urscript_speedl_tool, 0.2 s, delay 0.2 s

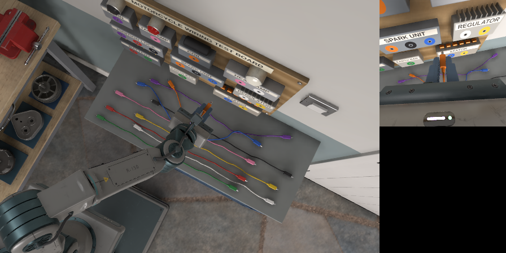R 49 1053 215, 46 61 65, 82 0 -58, 11. Base. Camera 1335, 0 99 16, 100 0 0

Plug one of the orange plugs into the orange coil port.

speedl(in_tool([0.140, -0.157, -0.037, 0.17, 0.03, -0.11]), a=5)
rq_move(255)
set_base([0.000, 0.000, 0.00])
